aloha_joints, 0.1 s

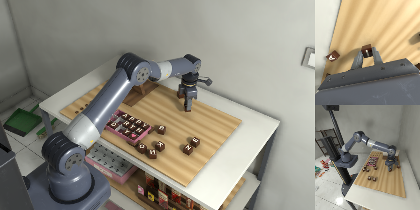R joints 9 65 41 1 74 34, 688 -96 72, 1 1 -100, -69 -73 -1, 29. Torso joints 520. Base. Camera -393 -717 1085, 62 46 -63, 59 -81 0
[0.155, 1.134, 0.712, 0.011, 1.287, 0.599, 0.27, 0.520, 0.000, 0.000, 0.000]

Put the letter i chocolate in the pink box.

[0.123, 1.018, 0.874, 0.010, 1.244, 0.545, 0.25, 0.520, 0.000, 0.000, 0.000]
